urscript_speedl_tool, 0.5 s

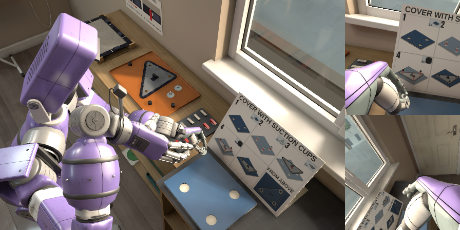R -10 627 461, 46 59 67, 68 25 -69, 96, tips 15 -12 123, 21 106 124, 4 106 125, -13 107 122. L 115 1104 726, 48 76 -44, -57 -12 -82, 2, tips 16 -34 124, 18 -56 126, 6 -45 63, -10 -43 56. Base. Camera 1195, -1 77 64, 100 1 0

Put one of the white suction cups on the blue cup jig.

speedl(in_tool([0.000, 0.000, 0.000, 0.00, 0.00, 0.00]), a=5) # right
rq_move(0) # right
set_thumb([0.000, 0.000, 0.000]) # right
set_index([0.000, 0.000, 0.000]) # right
set_middle([0.000, 0.000, 0.000]) # right
set_ring([0.000, 0.000, 0.000]) # right
speedl(in_tool([0.112, 0.134, 0.122, -0.41, 0.21, 0.55]), a=5) # left
rq_move(255) # left
set_thumb([0.000, 0.000, 0.000]) # left
set_index([0.000, 0.000, 0.000]) # left
set_middle([0.000, 0.000, 0.000]) # left
set_ring([0.000, 0.000, 0.000]) # left
set_base([0.000, 0.000, 0.000])
